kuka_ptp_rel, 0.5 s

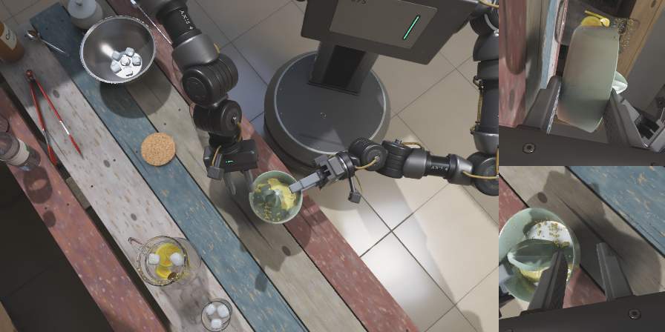R joints -45 143 45 110 -35 9 -32, 598 -221 130, 44 33 -83, 33 -92 -19, 32. L joints 63 20 -93 112 26 -36 -35, 562 -100 71, 65 -76 1, 0 1 100, 42. Torso joints 573. Camera 787 -155 1073, -25 -6 -97, -25 97 0

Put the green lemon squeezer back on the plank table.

R: PTP_REL {A1 -5.68, A2 2.72, A3 1.07, A4 -2.54, A5 1.45, A6 -2.45, A7 -0.19}
L: PTP_REL {A1 -0.12, A2 -0.01, A3 -0.04, A4 0.01, A5 0.15, A6 0.05, A7 -0.20}
L: GRIP(31.9)
SET_torso({t1 1.0})
